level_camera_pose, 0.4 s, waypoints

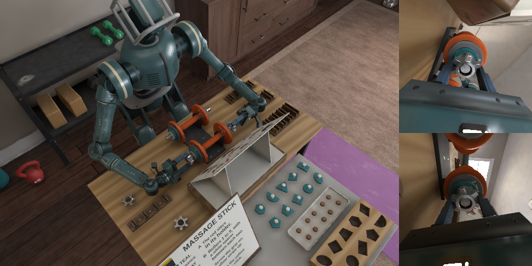R -85 1136 720, 74 0 67, -19 -96 21, 52. L 130 1136 911, -75 0 -67, 19 -96 -21, 52. Base. Camera 1216, -2 79 61, 100 3 0
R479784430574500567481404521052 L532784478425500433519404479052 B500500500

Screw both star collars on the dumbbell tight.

R479784430574501567520404479043 L533784477426500433481404522042
